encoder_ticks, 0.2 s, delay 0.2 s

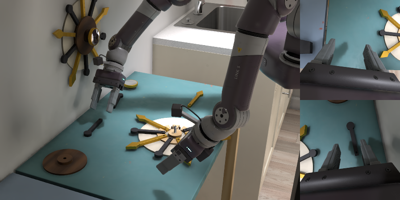R joints 0 71 30 40 65 40 62, 615 -56 883, 26 59 -76, 91 -41 -1, 50. L joints 42 16 83 66 -90 -38 -156, 409 314 927, 56 -33 -76, -50 -87 1, 70. Torso joints 836. Base. Camera 482 1223 1550, -2 -89 -45, -100 2 1
2047,2860,2391,2500,2791,2509,2755,50,2520,2235,2996,2794,1024,1615,270,70,836,0,0,2048

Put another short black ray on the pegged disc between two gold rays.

2020,2954,2325,2443,2771,2505,2801,37,2520,2236,2995,2793,1023,1615,271,70,836,0,0,2048
